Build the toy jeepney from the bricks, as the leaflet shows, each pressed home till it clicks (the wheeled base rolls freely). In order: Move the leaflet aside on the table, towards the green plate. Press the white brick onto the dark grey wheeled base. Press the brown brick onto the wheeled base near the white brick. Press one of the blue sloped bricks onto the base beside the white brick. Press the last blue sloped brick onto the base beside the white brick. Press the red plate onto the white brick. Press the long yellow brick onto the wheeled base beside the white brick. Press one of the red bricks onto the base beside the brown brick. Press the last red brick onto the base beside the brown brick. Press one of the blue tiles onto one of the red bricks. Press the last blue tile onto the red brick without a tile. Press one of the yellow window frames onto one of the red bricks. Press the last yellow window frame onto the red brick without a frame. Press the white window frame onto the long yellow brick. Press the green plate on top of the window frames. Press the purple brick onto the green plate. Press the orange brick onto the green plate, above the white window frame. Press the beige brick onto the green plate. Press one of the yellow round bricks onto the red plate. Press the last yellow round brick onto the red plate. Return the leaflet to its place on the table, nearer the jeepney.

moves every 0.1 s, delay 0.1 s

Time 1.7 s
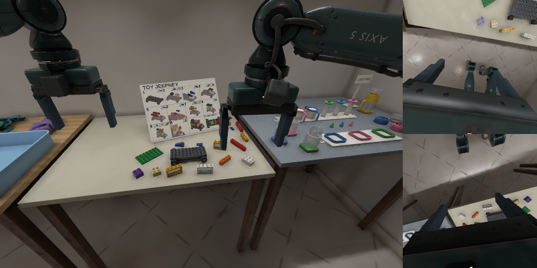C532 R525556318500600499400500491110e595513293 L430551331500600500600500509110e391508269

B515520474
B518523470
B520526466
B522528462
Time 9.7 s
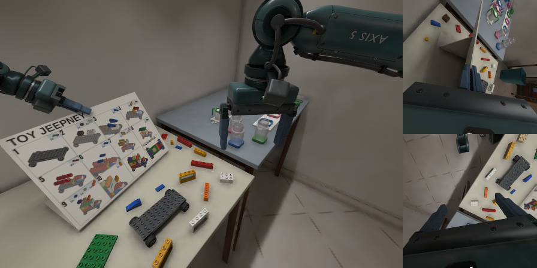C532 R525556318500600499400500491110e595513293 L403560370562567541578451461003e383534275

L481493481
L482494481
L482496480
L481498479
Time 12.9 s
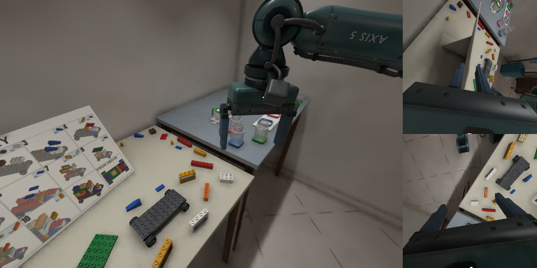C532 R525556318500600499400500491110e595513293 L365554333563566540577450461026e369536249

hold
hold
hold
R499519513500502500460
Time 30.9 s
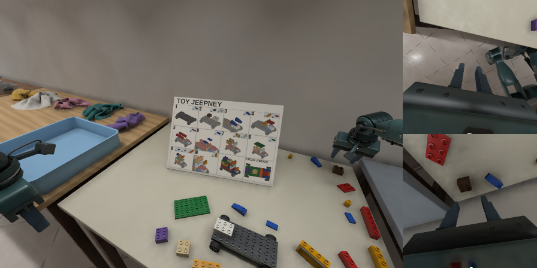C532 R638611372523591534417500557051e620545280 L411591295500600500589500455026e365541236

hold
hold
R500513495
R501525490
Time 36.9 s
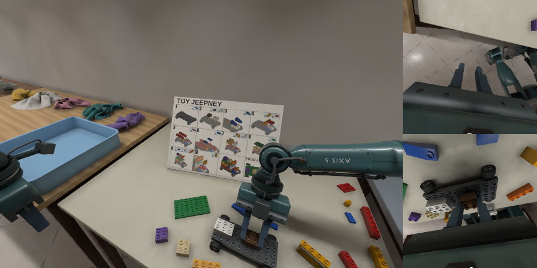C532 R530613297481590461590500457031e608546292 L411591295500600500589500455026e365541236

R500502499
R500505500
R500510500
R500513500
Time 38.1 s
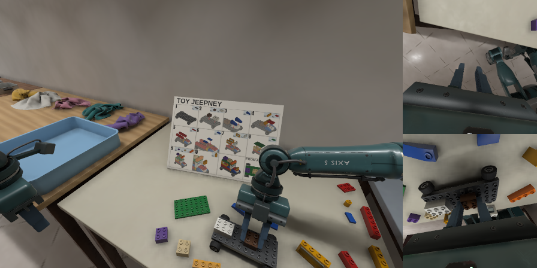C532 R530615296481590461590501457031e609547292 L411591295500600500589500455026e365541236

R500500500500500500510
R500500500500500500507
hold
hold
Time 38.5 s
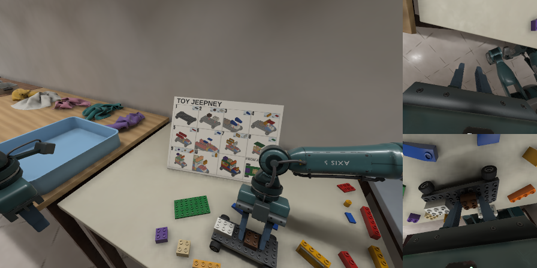C532 R530615296481590461590501457038e609547292 L411591295500600500589500455026e365540236

hold
hold
R500481500
R499467503502501499500
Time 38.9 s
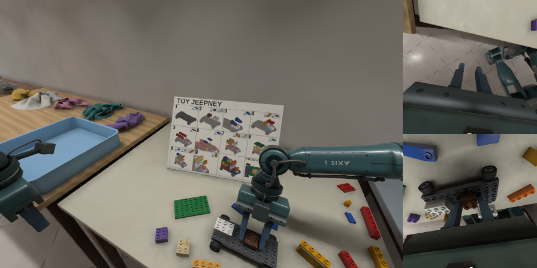C532 R530612296481590461590500457038e609545292 L411591295500600500589500455026e365540236

R498478519508507495500
R496501535514513491529
R495512544518515489500
R495513545518515488500e477489517
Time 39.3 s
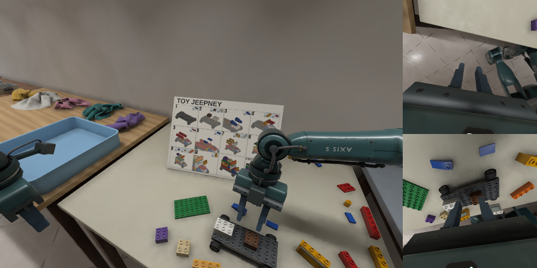C532 R528609309487597480583500444048e605541295 L411591295500600500589500455026e365540236

R496512545516515488500
R497511543514513489500
R498507527508508493500
hold
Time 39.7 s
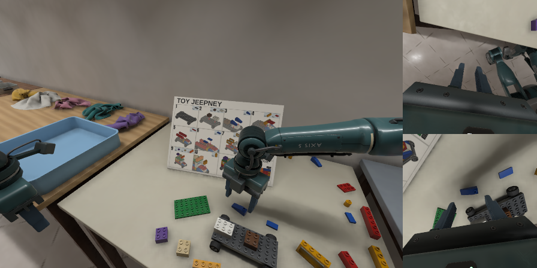C532 R527613325500600499572500430067e596538301 L411591295500600500589500455026e365540236

hold
R501500500
hold
R500502499
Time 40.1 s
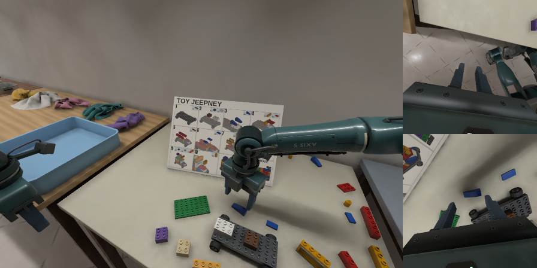C532 R527613325500600500571500430067e595538301 L411591295500600500589500455026e365540236

R502509497500499500500
R504517496
R504524497
R502527499
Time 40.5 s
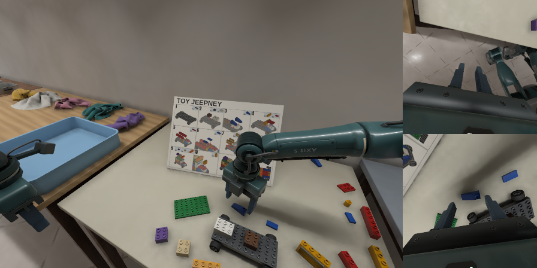C532 R528620324500600500572500431067e596541301 L411591295500600500589500455026e365540236

R500519500
R500509500
hold
R500501500
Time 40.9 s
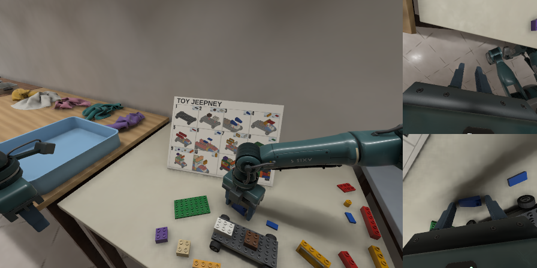C532 R528625324500600500572500431067e595544302 L411591295500600500589500455026e365540236

R500500500500500500460
R500500500500500500460
R500500500500500500460
R500500500500500500460
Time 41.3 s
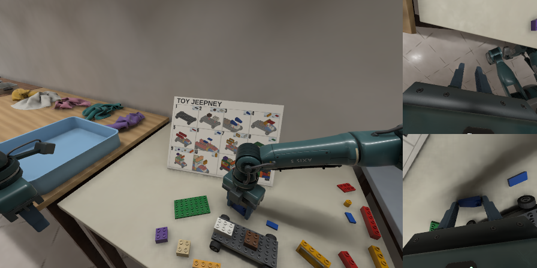C532 R528625324500600500572500431047e595544302 L411591295500600500589500455026e365540236

R500500500500500500460
R500500500500500500490
R500500500500500500490
R500500500500500500490
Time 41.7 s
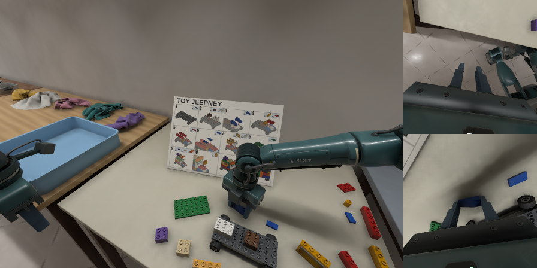C532 R528625324500600500572500431047e595544302 L411591295500600500589500455026e365540236

hold
hold
hold
hold
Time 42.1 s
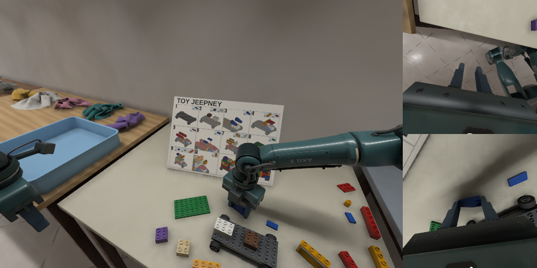C532 R528625324500600500572500431047e595544302 L411591295500600500589500455026e365540236

R498478497500496500500
R494458492500492500500e502477497
R486456480500489500500
R478468468500488499500
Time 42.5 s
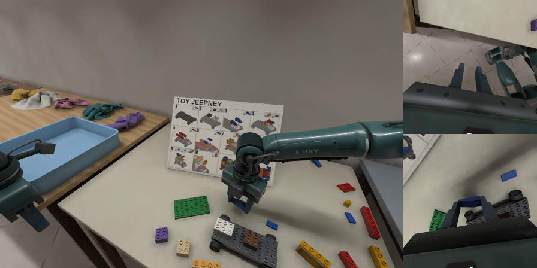C532 R525612320500600500579500438047e596537301 L411591296500600500589500455026e365541237

R473478461500488499500
R472484459499488500500
R474498462499489500500
R479510469499491500500
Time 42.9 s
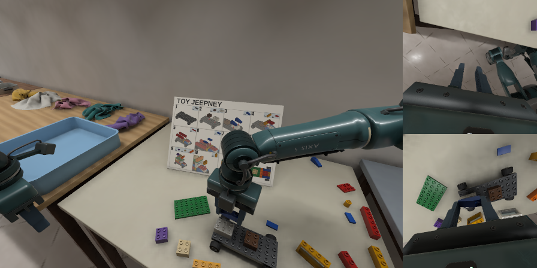C532 R514606303501600500588500453047e587533305 L411591295500600500589500455026e365541236

R487510482499494500500
hold
R500500499500500501500
hold
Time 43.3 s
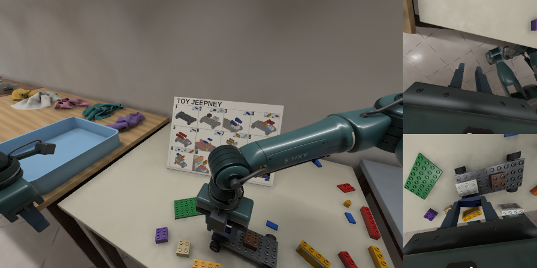C532 R511608298500600500590500457047e584535307 L411591295500600500589500455026e365541236

R500500500
hold
hold
hold
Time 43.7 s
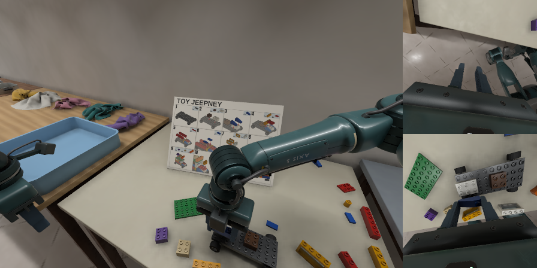C532 R511608298500600500590500457047e584535307 L411591295500600500589500455026e365541236

R499501501
hold
hold
hold
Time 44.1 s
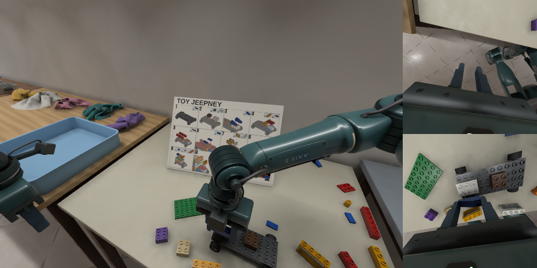C532 R511608299500600500590500457047e584535307 L411591295500600500589500455026e365541236

R500504499
R500509498e497501501
R500515498
R501517500
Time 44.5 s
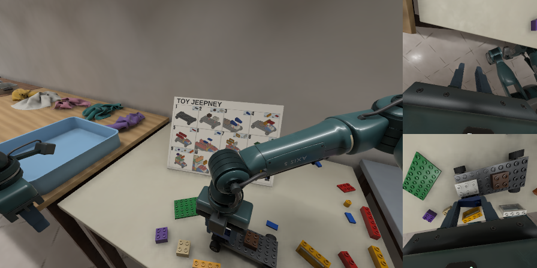C532 R511612298500600500590500457047e583536307 L411591295500600500589500455026e365541236

R501513500
R500507500
hold
hold
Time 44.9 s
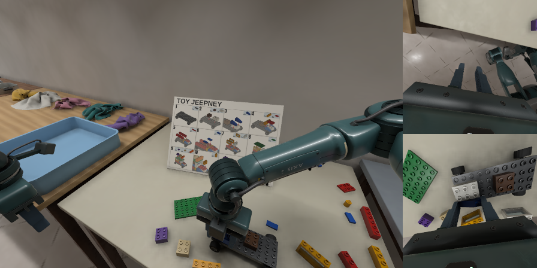C532 R511615298500600499590500457047e582538308 L411591295500600500589500455026e365541236

hold
R501499501
R501500501
R501502501
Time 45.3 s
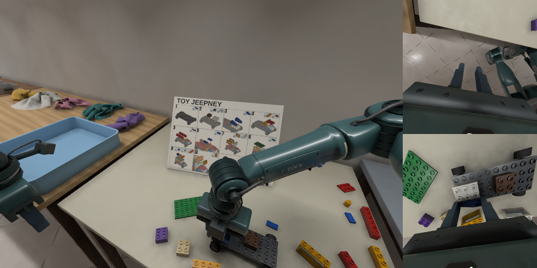C532 R511615298500600500590500457047e583538308 L411591295500600500589500455026e365541236

R500504500
R500508500
R500511500
R501511500
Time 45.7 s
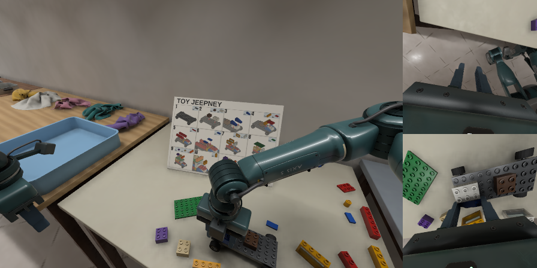C532 R511617299500600500590500457047e582539308 L411591296500600500589500455026e365541237

R501510500499500500500
R501506500
R501501499
hold
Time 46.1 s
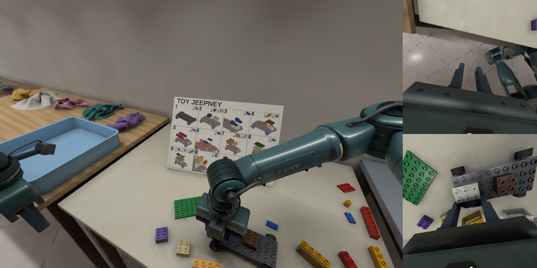C532 R511616298501600499590498457047e582539308 L411591295500600500589500455026e365541236

R500500500
hold
hold
hold
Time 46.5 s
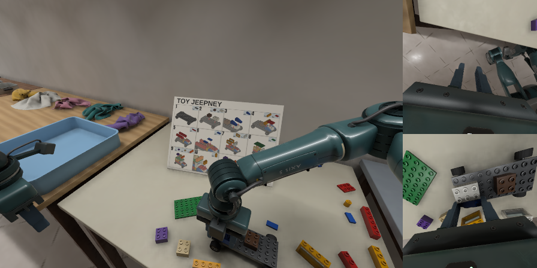C532 R511616298501600499590499457047e582539308 L411591295500600500589500455026e365541236

R500501500500500501510
R500501500500500501506
hold
hold
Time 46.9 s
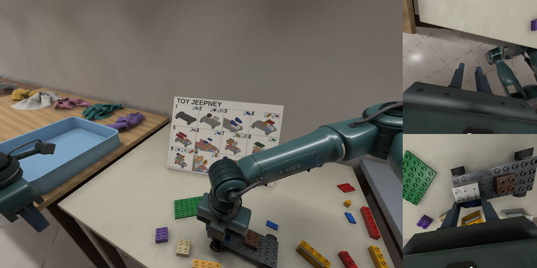C532 R511616298501600498590499457047e582539308 L411591295500600500589500455026e365541236

hold
hold
R500492500
R499476500
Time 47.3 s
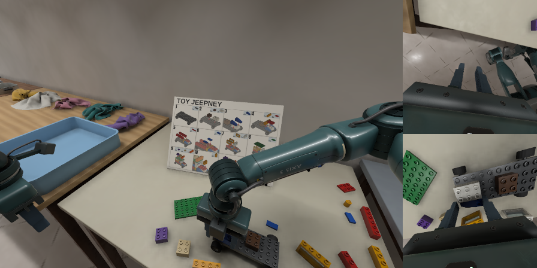C532 R511615298500600499590499457053e583538307 L411591295500600500589500455026e365541236

R491474504501500500500
R477489510
R474505512501500500500
R485512507e483503505
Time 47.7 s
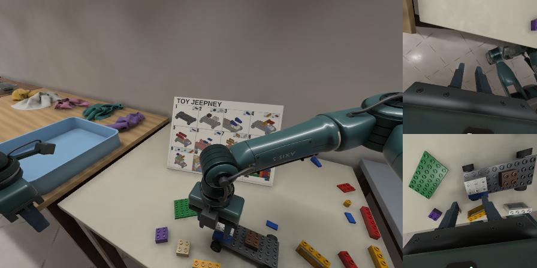C532 R504610302500600500590499457053e576536309 L411591295500600500589500455026e365540236

R497514502
R501514500
R500511500
R500509500
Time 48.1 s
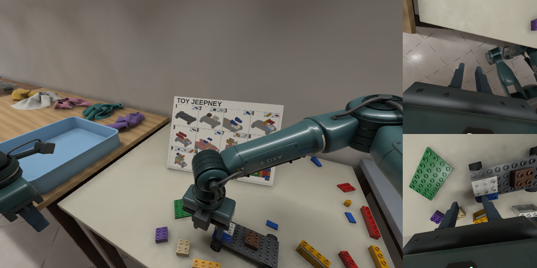C532 R503613302501600500590500457053e574537310 L411591296500600500589500455026e365540237

R501506500
R501500500
R501498500
R500497500
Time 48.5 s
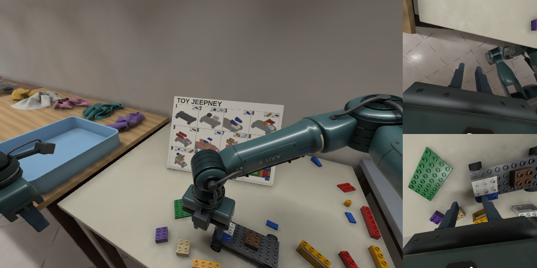C532 R503613302501600500590499457053e575536310 L411591295500600500589500455026e365540236

hold
hold
hold
R500487500
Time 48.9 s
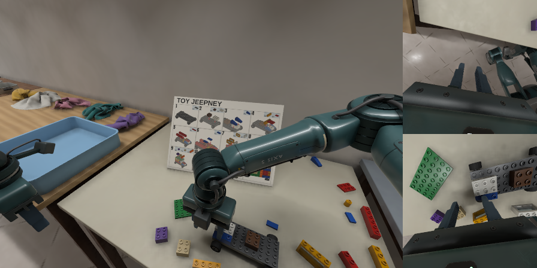C532 R503612302500600500590500457053e575536310 L411591295500600500589500455026e365540236

R503476502500499500500
R520481513503497499500
R538495524505494497481
R548502531506493497500
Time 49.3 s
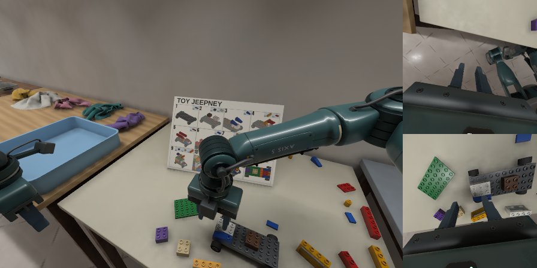C532 R511606307502600504592500461049e583533306 L411591295500600500589500455026e365540236

R549503532506493497500
R549503532507493497500e538500479
R549502532507492497500e536499477
R548502532507492498500e535502475
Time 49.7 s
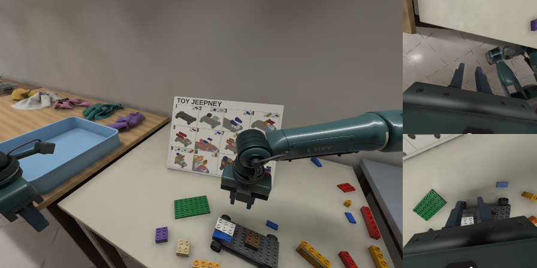C532 R532608321504599514596500471034e600533298 L411591295500600500589500455026e365541236

R548503531507493498500e533505474
R548503531507493498500e530507474
R548502532507493498500e527506474
R548502532507493498500e522507476
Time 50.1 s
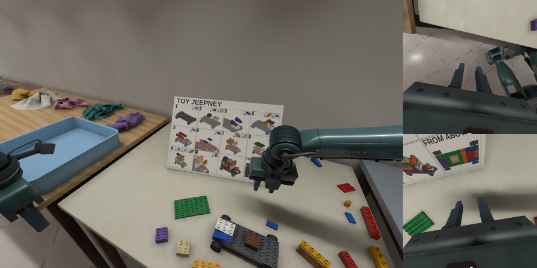C532 R552609335504597524598500482034e613536286 L411591295500600500589500455026e365541236

R547502532507493498500e521508476
R547502531508493499500e518507477
R547502531508493499500
R547502532507492499500
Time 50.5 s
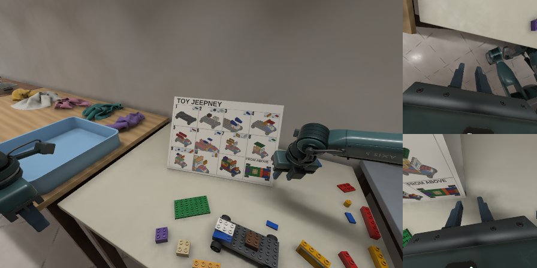C532 R572610349503594535600500492034e621539277 L411591295500600500589500455026e365541236

R547502532507492499500
R547502531508493500500
R547502531508493500500
R546501531507493500500
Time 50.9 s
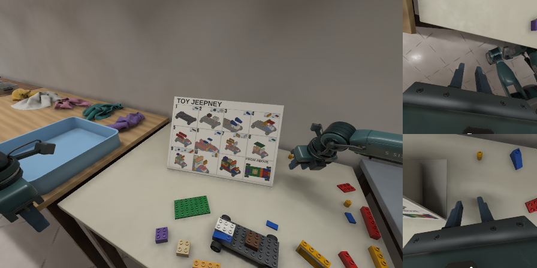C532 R592611362499589545600500503034e624542272 L411591295500600500589500455026e365541236

R546501531507493500500
R546501531508492500500e497504506
R546501532508492500500e494505512
R546501532507493500500
